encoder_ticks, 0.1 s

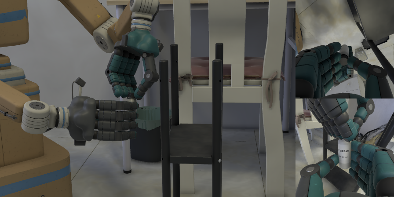R joints 46 -10 43 83 -54 -25, 634 223 434, 25 95 -17, 96 -22 17, 27, tips 0 -27 180, 43 25 183, 14 25 183, -14 25 183, -43 25 183. L joints 43 30 94 46 -107 -143, 628 255 515, 12 -27 -96, 95 30 3, 15, tips 0 21 179, 43 -21 183, 14 -21 183, -14 -21 183, -43 -20 183. Torso joints 160. Camera 1800 -537 862, -78 57 -25, 59 81 -3
2574,1931,2542,2995,1436,1761,27,0,-27,180,43,25,183,14,25,183,-14,25,183,-43,25,183,2533,2394,3116,2575,832,426,15,0,21,179,43,-21,183,14,-21,183,-14,-21,183,-43,-20,183,160

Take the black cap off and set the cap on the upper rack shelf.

2568,1927,2550,2988,1443,1760,12,0,-6,172,43,10,177,14,12,178,-14,15,181,-43,15,180,2535,2393,3116,2576,835,489,0,0,-2,169,43,-10,179,14,-9,179,-14,-9,179,-43,-10,179,160
